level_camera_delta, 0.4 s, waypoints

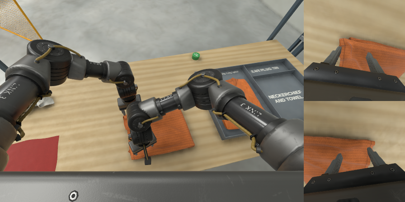R -39 724 185, 0 100 0, -88 -1 -48, 75. L -107 717 380, 1 100 0, 98 -1 21, 75. Base. Head 0 58. Camera 797, 0 85 53, 100 0 0

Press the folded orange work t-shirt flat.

R500500500 L517497505 B500500500
